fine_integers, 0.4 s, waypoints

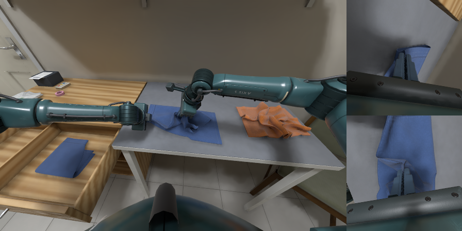R 525 -58 256, 38 24 -89, 92 -14 36, 3. L 566 103 198, 69 -11 -71, 70 -12 70, 3. Base. Head -3 41. Camera 113 -4 608, 75 -4 -66, -5 -100 0
52545,-5827,25648,22055,20060,6978,251,56563,10285,19829,18858,15974,6542,286,0,0,0,-521,7217

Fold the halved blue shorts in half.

53090,-5427,24656,22069,20058,6972,1351,56578,10281,19821,18850,15967,6548,65,1,0,0,-514,7218
